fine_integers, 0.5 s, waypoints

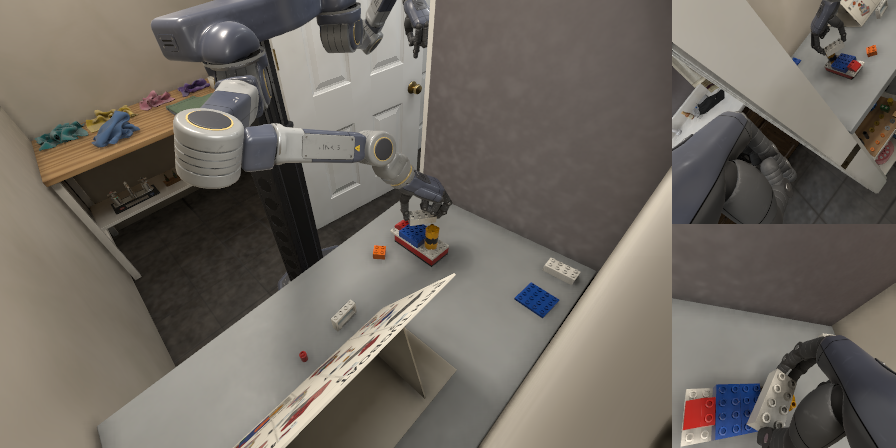R 471 -130 125, -1 0 -100, 80 60 -1, 57, tips 16 11 124, 24 83 125, 7 83 125, -10 43 56, -22 41 51. L 283 301 349, 1 0 -100, -77 64 0, 0, tips 21 -44 80, 17 -48 125, 6 -43 75, -10 -41 66, -23 -38 59. Base. Camera 649 -700 651, -45 58 -67, 85 51 -13
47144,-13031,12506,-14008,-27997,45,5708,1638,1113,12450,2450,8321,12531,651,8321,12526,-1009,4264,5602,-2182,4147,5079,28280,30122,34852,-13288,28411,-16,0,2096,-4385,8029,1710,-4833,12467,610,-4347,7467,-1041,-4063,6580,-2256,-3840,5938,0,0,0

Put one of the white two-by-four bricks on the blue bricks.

47276,-12573,12536,-8902,-30045,65,4219,1992,5329,11243,2251,6103,12150,576,6104,11931,-1057,4214,5660,-2143,4147,5076,28206,30083,34886,-13287,28412,-32,0,2177,-4470,8068,1692,-4829,12500,605,-4323,7478,-1040,-4039,6605,-2250,-3841,5929,10,14,4
